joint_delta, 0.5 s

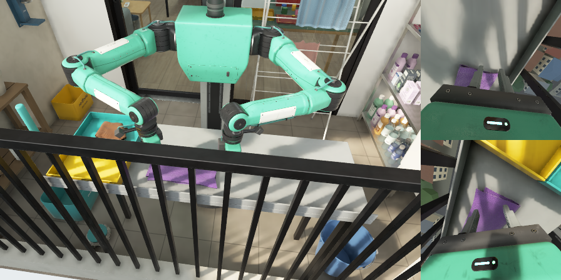R joints 90 39 -90 98 -92 88 -66, 618 -176 79, 4 2 -100, -82 -58 -4, 56. L joints 88 30 -86 94 -96 90 -17, 632 107 86, 9 0 -100, 98 16 9, 35. Torso joints 581. Base. Camera 1257 91 829, -71 -6 -71, -10 100 1

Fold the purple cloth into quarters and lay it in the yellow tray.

R483531501548510476160500 L532653506612570540395500 T502 B500500500
